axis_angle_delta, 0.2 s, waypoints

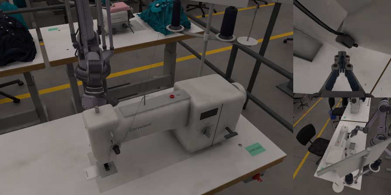R 183 -311 90, 10 -40 -91, -20 -91 37, 0. Camera 573 -825 741, -27 74 -62, 94 35 1

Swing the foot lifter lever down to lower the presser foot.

position: -0.8 1.6 2.3; gripper: 4.0
